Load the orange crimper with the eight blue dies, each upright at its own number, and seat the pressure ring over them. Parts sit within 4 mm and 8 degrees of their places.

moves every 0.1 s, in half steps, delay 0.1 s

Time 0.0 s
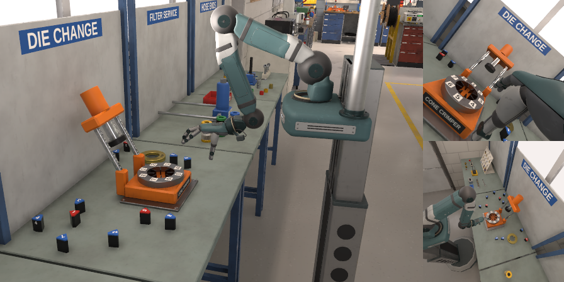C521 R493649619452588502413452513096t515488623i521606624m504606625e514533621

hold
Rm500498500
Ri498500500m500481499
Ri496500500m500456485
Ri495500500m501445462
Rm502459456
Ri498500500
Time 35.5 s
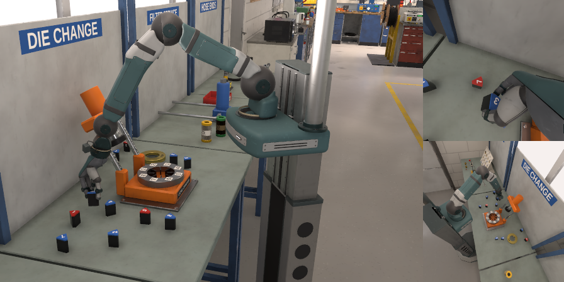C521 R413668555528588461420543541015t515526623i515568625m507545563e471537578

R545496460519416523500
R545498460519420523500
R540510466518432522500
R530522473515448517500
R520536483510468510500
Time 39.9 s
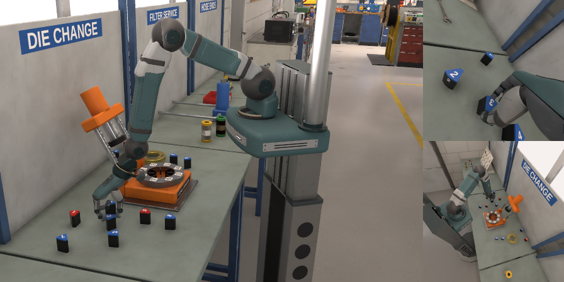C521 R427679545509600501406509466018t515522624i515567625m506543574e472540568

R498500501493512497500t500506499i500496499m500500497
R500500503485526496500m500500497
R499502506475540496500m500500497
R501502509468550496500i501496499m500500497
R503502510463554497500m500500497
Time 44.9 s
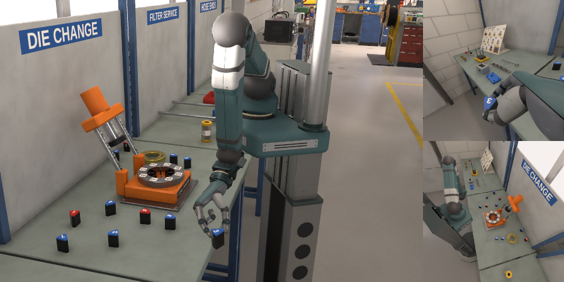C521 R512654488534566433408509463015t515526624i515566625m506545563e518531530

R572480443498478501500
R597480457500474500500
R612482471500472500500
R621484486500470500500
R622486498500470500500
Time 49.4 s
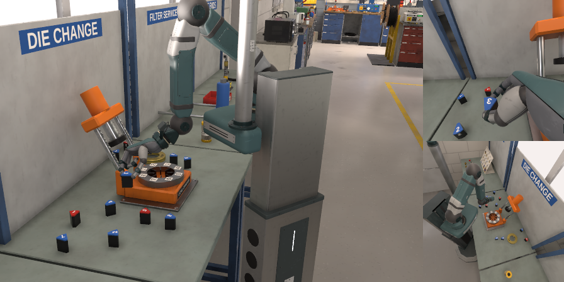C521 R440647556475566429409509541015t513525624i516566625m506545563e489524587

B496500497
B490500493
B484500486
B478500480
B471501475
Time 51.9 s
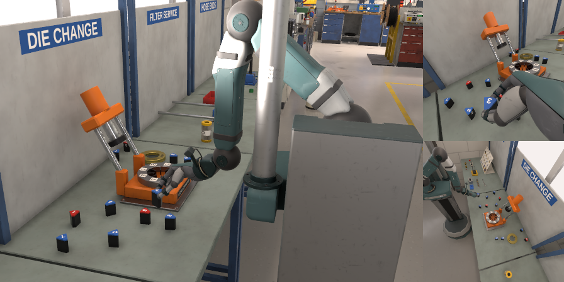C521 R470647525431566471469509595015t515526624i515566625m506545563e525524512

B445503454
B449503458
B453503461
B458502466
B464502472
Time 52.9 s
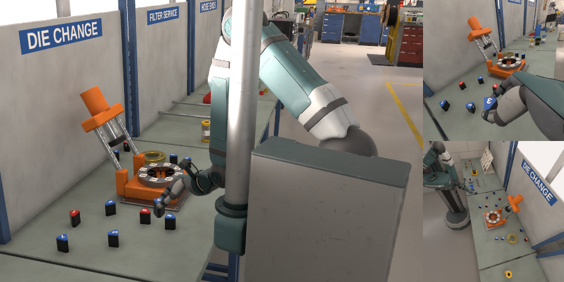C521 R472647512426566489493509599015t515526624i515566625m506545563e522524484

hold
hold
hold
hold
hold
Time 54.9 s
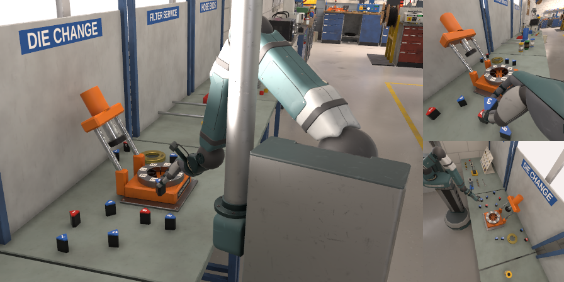C521 R467649550428569502510508599015t514525624i515566625m506545563e526530494

R495502620502510496500
R494502621500510497500
R494502621500508497500
R494502621502508496500
R494502621502506496500
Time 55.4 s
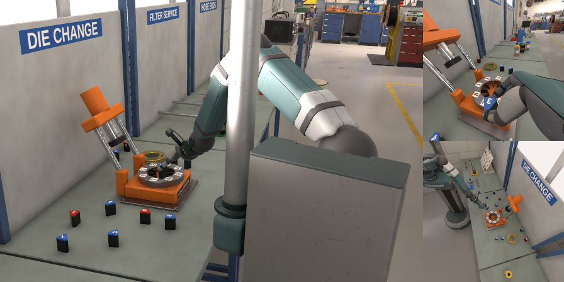C521 R465650583431572508518507598015t515525624i515566625m506545563e528541504

R494502621502506496500
R497502611500506497500
R496502597502504499500
R497500574502504499500
R499498550502502499500
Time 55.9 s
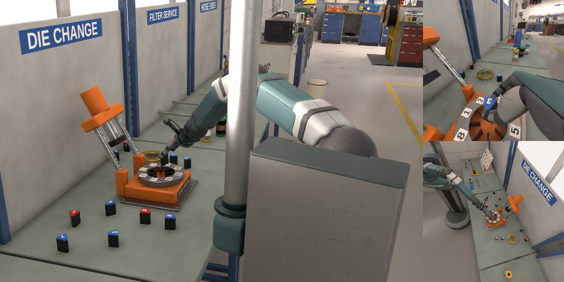C521 R462651612434574511523506597015t515525624i515566625m506545563e530561514

R502498526
hold
hold
hold
R503500500502504506500
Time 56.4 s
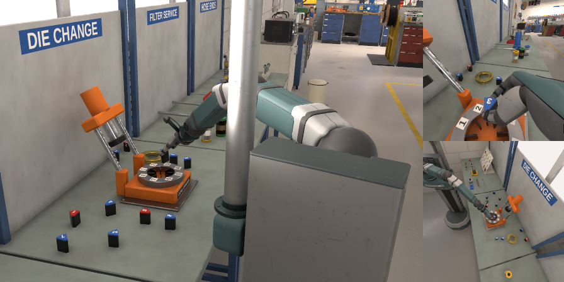C521 R462651617434574512523505597015t515525624i515566625m506545563e530568515

R504506502503506510500
R506516501505508514500
R506524501505508514500
R504528499504506509500
R502528499
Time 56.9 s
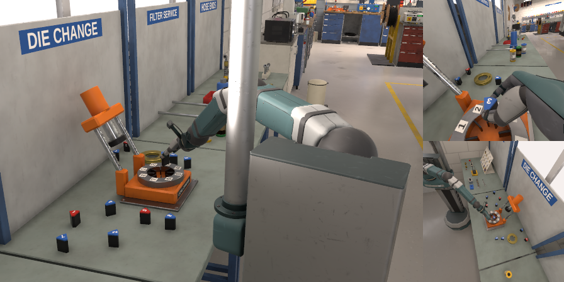C521 R463655617428567518529505596015t515525624i515566625m506545563e530570516

R500524500
R500520500500500500500
R502520499
R502524499
R500518500
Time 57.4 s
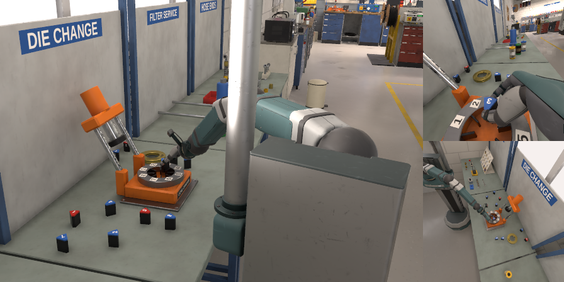C521 R463662617427566519529505596015t515525624i515566625m506545563e530577516

R502512499
R502506499
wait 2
R500500500t501513497i502487496
Rt500504499i501496499
Rt500499500i500501500
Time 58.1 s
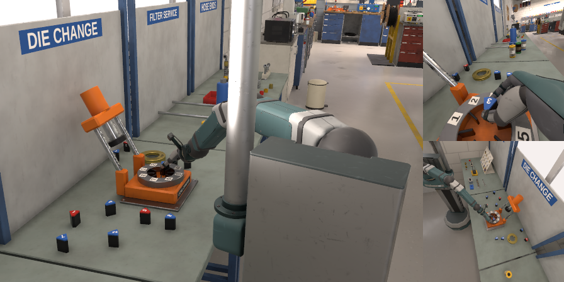C521 R463665617427566519529505596015t515525624i515566625m506545563e530580516

Rt500497500i500503500
Rt500495500i500505500
Rt500495500i500507500m500499505
Rt500497500i500505500m500498507
Rt500499500m500498507
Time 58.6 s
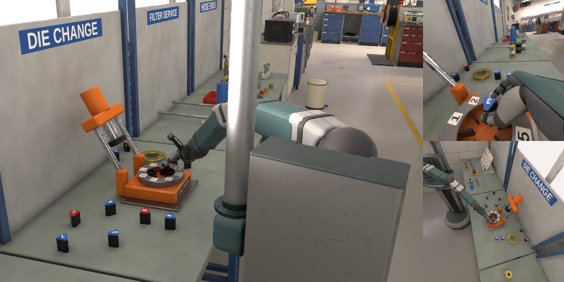C521 R463665617427566519529505596024t515519624i515573625m506545565e530580516

Rt500497500i500504500m500500506
R500494500m500500505
R502486499
R501474494500498497500
R502466486501494494500
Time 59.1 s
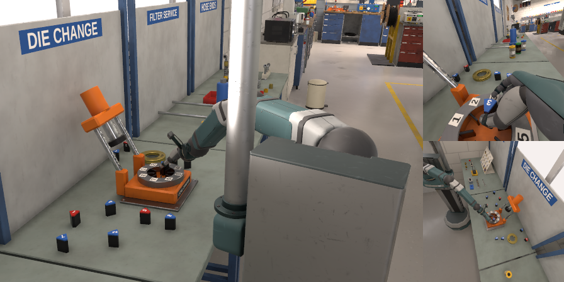C521 R463663617427566519529505596029t515516624i515577625m506543574e530579516

R504466468504486482500
R506472446506476471500
R510486421509466459500
R510500401512454449500
R509508390513446443500
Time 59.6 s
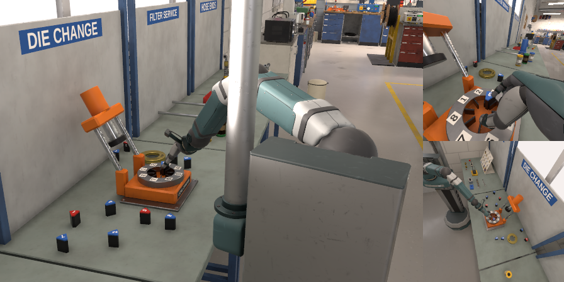C521 R466657603444582510507493599029t515516624i515577625m506543574e530561514

R510512384513442443500
R510516384515438445500
R509516383515436445500
R509518380514432448500
R509518380514432451500
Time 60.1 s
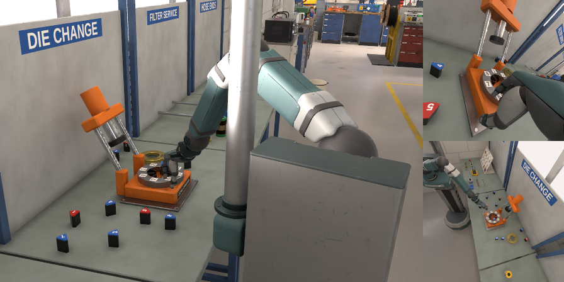C521 R471661572489599504448490585029t515516624i515577625m506543574e527544505

R509518390513434456500
R508516405510442463500
R506512429507456473500
R503508453504470482500
R500504476501486492500
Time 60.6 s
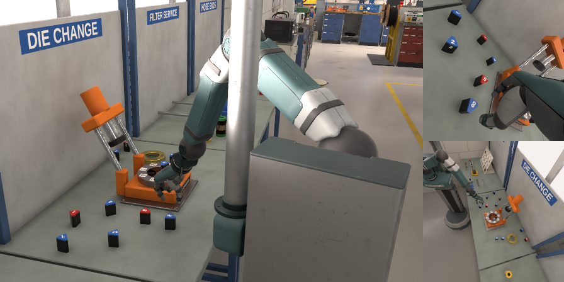C521 R475665548517597517413507548029t515516624i515577625m506543574e523536496

hold
hold
hold
R499510498
R500522500
R500538500
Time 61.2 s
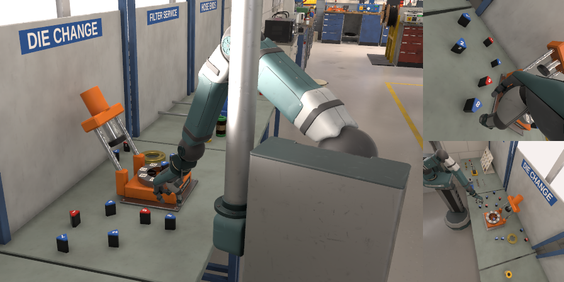C521 R475666546518597518411508545029t515516624i515577625m506543574e522536495

R500550500499500498500
R500546500
R500536500t500501500
R502524499t501506500i501495500m500500499
R500514500t500503500i500497500m500501500
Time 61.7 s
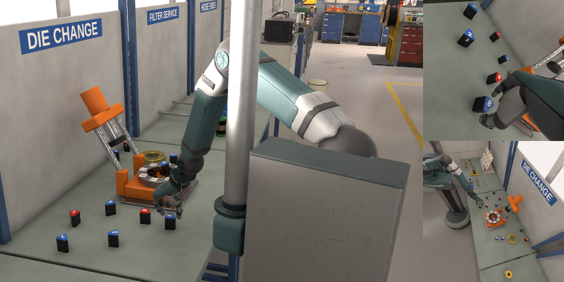C521 R474677547519597517411509545029t515516624i515577625m506543574e519544499

Rt501507499i501494499m500500499
Rt500499500i499500500m500500501
Rt500503500i500496500
Rt500502501
hold
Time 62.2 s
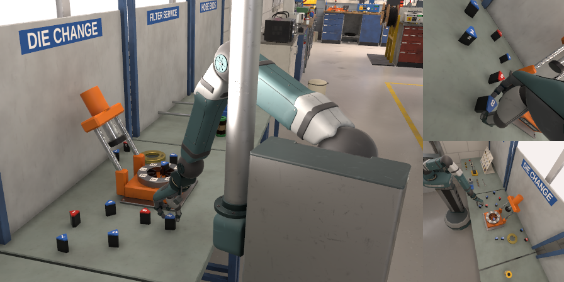C521 R474679547519597517411509545022t515521624i515573625m506543574e519546499

Rt500504500i500496500
Rt500505500
Rt499500500i500496500
Rt500502500i500498500
Rt500509498i501492498m500500498
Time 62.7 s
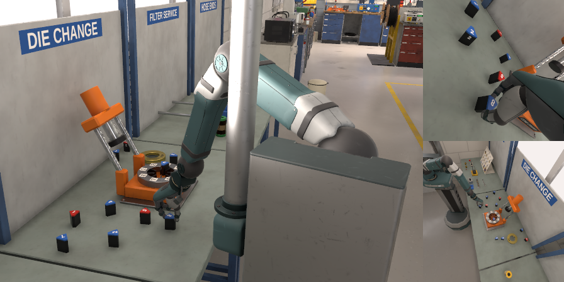C521 R474679547519597517411509545016t515525625i515569625m506543574e519546499

Rt501517495i502486496m500500497
Rt501519494i502484495m500500497
Rt502519495i502483495m500500497
Rm500500497
Rm500500497
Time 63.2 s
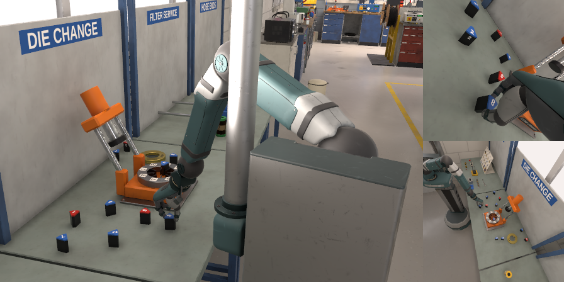C521 R474679547519597517411509545014t515527624i516567625m506543571e519546499

Rm500500497
hold
Rm500500497
R500496500
R500488500m500500497
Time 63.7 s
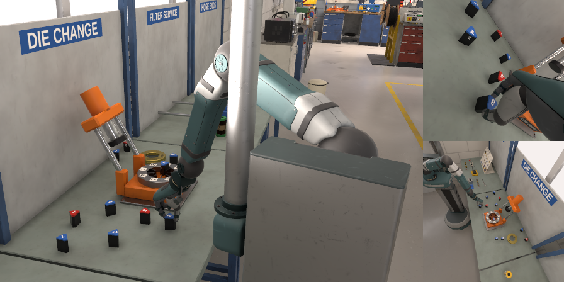C521 R474679547519597517411509545014t516527624i516567625m506544566e519546499

R502470499
R503450498
R505424494t501517495m500501499
R509406486500498500500
R517392475
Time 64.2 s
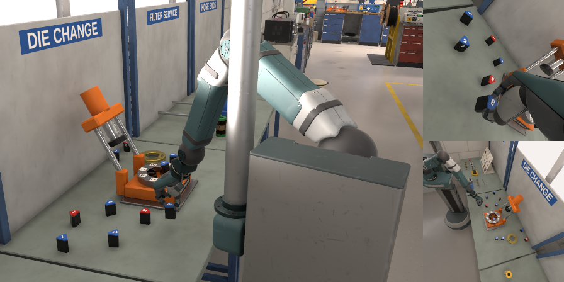C521 R475666546519597518411509545014t516527624i516567625m506544563e522537496

R524386468
R527390466
R525400467
R520424476499498498500
R511450485
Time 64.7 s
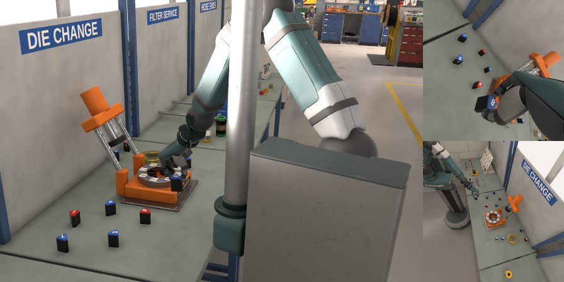C521 R481638537518597518411509544014t516527624i516567625m506544563e534515482

R505476494
hold
hold
hold
hold
B503500502
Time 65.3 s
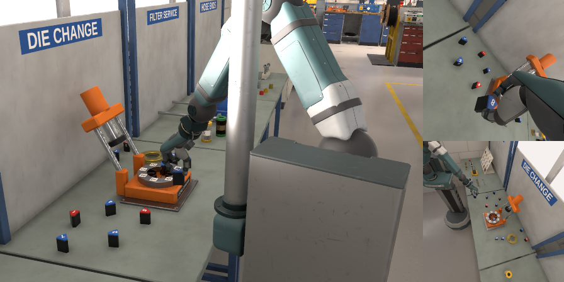C521 R482634536519597518410510544014t516527624i516567625m506544563e538510478

B508500505
B514500508
B520500511
B526500514
B531500518
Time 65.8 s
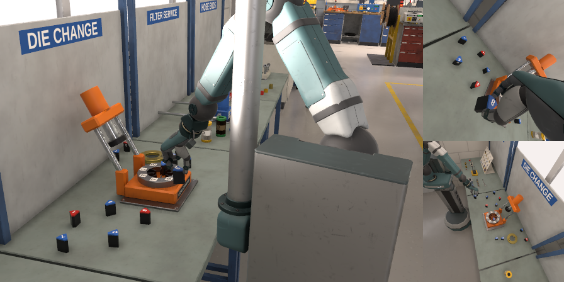C521 R482634539519597518410510542014t516527624i516567625m506544563e539510482

B536501521
R500500500 B542501524
B547501525
B551501528
B554502531
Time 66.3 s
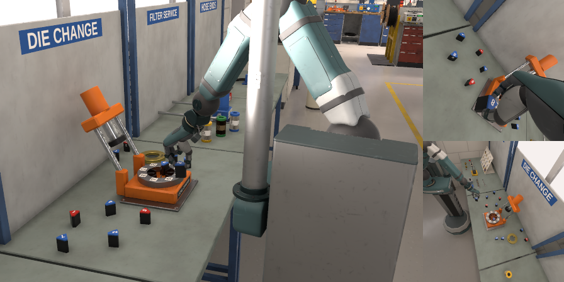C521 R483634551517597520406510534014t516527624i516567625m506544563e544511498

B558502534
R499498498 B562502534
B565502536
B568502538
B570503540
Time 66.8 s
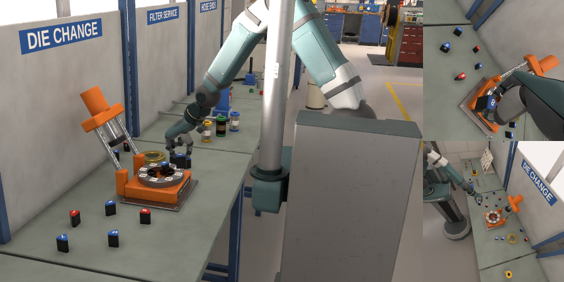C521 R481634568514597522403510522014t516527624i516567625m506544563e549511525

B571503541
B572503540
B573503540
B573503541
B574503541
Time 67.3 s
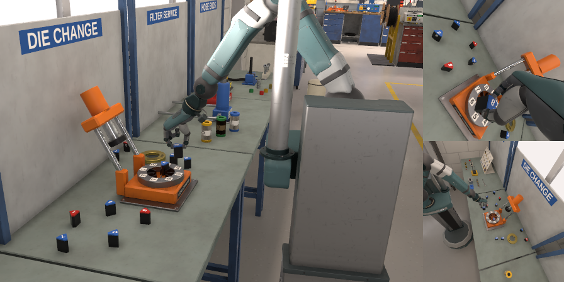C521 R477634589511597524401510506014t516527624i516567625m506544563e550511556

B573503540
B571503540
B570503539
B568503538
B565502536
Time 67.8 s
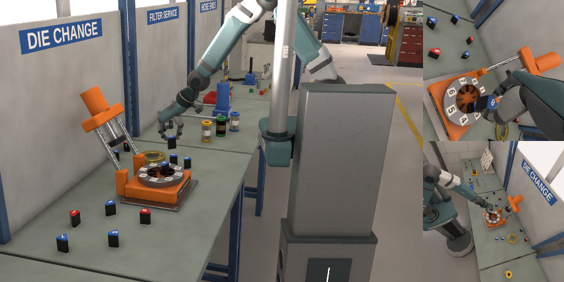C521 R469634609507597525401510490014t516527624i516567625m506544563e547511589

B562502533
B559502533
B555502532
B551502529
B547502526
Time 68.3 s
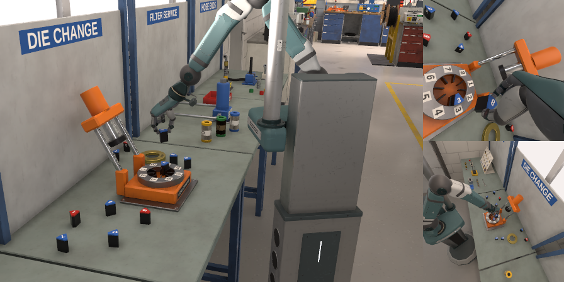C521 R460634626504597526403510477014t516527624i516567625m506544563e540511615

B542501522
B537501519
B532501518
R503498500 B527501515
B521501510
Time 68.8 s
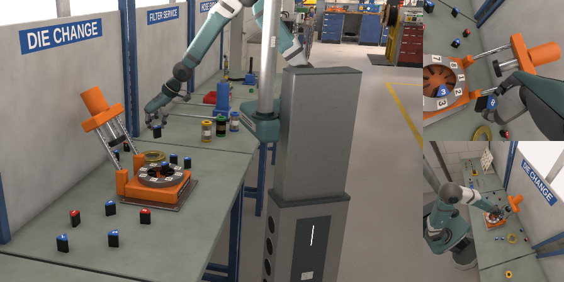C521 R452634636501597526405510469014t516527624i516567625m506544563e533511632

B515501507
B509500505
R500498497 B504500504
B501500512
B500500529
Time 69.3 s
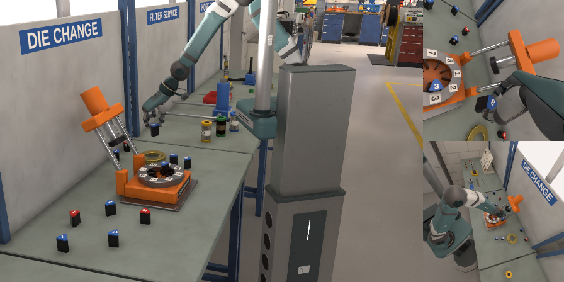C521 R450634640501597526406510467014t516527624i516567625m506544563e531511638

R500498497 B499500548
B499500559
B500500561
B500500556
B500500544
